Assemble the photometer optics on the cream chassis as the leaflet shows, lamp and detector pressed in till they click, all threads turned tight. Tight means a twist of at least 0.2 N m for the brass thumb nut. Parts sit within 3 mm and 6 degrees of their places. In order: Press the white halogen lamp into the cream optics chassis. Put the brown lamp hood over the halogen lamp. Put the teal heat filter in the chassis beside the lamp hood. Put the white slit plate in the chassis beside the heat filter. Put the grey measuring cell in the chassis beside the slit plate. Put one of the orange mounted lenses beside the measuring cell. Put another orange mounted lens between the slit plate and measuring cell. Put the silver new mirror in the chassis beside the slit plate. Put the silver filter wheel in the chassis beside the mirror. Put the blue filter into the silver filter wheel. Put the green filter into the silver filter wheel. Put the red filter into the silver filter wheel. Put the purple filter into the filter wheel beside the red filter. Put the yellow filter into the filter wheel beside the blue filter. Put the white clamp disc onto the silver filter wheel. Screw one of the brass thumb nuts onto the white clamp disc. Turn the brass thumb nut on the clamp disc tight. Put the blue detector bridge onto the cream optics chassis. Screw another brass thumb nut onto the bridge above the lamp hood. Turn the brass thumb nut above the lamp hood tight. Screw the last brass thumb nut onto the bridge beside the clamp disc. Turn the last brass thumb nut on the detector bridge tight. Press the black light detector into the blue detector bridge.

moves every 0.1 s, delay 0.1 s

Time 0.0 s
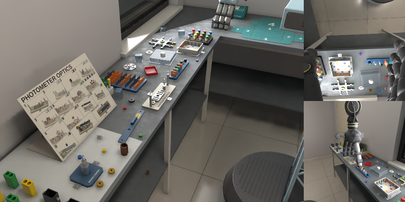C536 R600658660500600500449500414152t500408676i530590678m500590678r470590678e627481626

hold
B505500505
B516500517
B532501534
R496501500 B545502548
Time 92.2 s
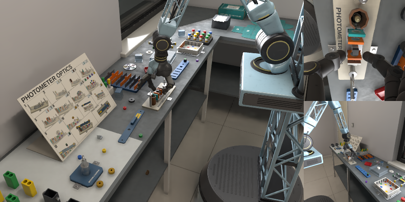C536 R503712568497599510409493541035t500470676i530604671m500528678r470604671e556539553

R500485500i500515489r500515489
R500479500i500511492r500511491
R498475498t500503500i500506495m500497500r500507494
R495472494t500504500m500496500r500504497
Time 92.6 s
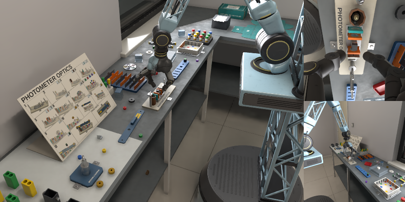C536 R503705568497599510409493541036t500469676i530622659m500529678r470622659e561536553

R489473487500496500500t500504500m500496500
R483476480500489500500t500504500m500496500
R479482476500480500500t500504500m500496500
R478487474499471500500t500502499i500499501m500496499r500499501
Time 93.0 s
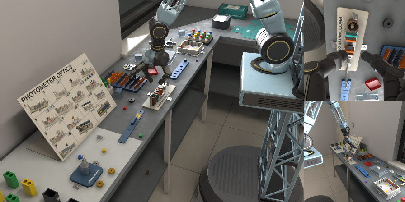C536 R498694562495599509405493531027t500474676i530624657m500524678r470625657e568532552

R478492474499465500500t500500501i500500499m500499500
R478495475499464500500t500501500m500499500
R477497474499464500500t500504499i500498502m500493498r500498502
R477498475499464500500t500501500i500501499m500500501r500500499
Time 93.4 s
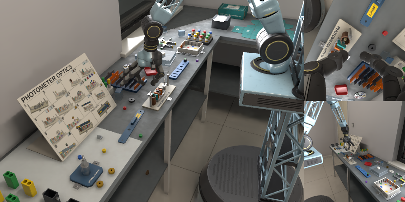C536 R488691551492600505402493482023t500475676i530624657m500521678r470624657e567532554

R478500475499464499500t500502500i500500501m500497500r500500499
R478500474499464499500t500506499i500497503m500492498r500498502
R477500474498464500500t500500501i500503497m500502500r500503497
R477500475498464500500i500502498m500504501r500504497
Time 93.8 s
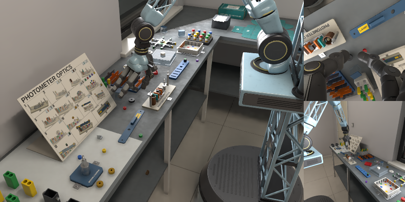C536 R479691540492600500425494434012t500479675i530623659m500515676r470620661e561536559

R478501475499464500500t500497501r500505496
R477501474499464499500i500503497
R478500473499464499500
R477500474499464499500
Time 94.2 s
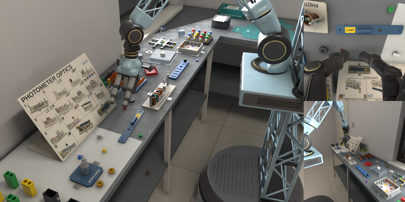C536 R469691529495600495469494405020t500477676i530622659m500521678r470623658e553543565

R477500474499464500500r500502498
R477500473500464500500
R477500474500464500500
R478501473500464499500
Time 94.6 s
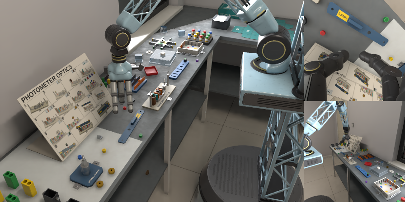C536 R460691517499600493522493403020t500477676i530622659m500521678r470623659e543552569

R477501473500464499500r500503497
R477500473500464500500
R477500473500464500500
R478501474500464500500
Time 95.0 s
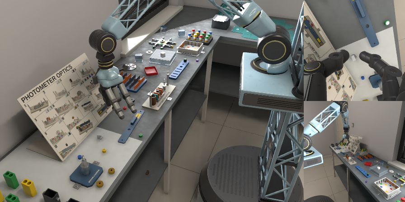C536 R450691506504600494568493427020t500477676i530622659m500521678r470623659e531564569

R478505474500466500500
R479510475501470500500
R482518478501477500500
R485526481500485501500
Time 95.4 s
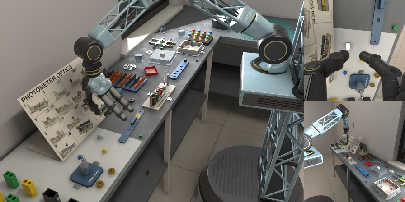C536 R441693496507600497594492467020t500477676i530622659m500521678r470622659e521578564

R490529487500493501500
R494528493e490520495
R497524497
R499519500
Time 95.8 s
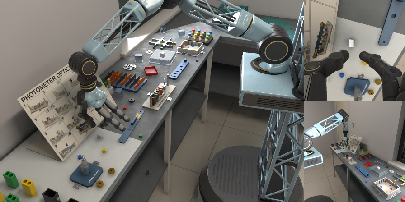C536 R437705491508600498597492476020t500477676i530622659m500521678r470622659e514588559

R500511500
hold
hold
hold
